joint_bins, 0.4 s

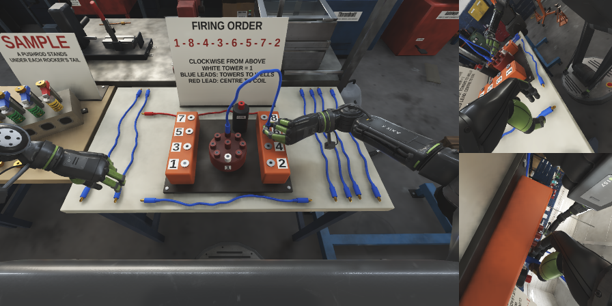R joints 53 52 -73 82 -24 63 1, 481 -122 966, 54 80 -28, -82 57 7, 8, tips 12 34 124, 24 56 126, 6 57 125, -10 43 56, -22 42 51. L joints 70 91 -93 112 122 -59 -84, 301 346 923, 1 -1 -100, -2 100 -1, 40, tips 15 -20 124, 24 -74 125, 6 -75 125, -10 -40 66, -22 -39 60. Torso joints 474. Base. Head 0 57. Camera 88 3 1429, 54 0 -84, 0 -100 0

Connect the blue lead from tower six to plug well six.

131 133 129 141 127 121 136 0 128 128 128 128 128 128 128 128 128 128 128 128 128 128 128 128 129 128 128 129 128 127 105 128 128 128 128 128 128 128 128 128 128 128 128 128 128 128 128 128 128 128 128 128
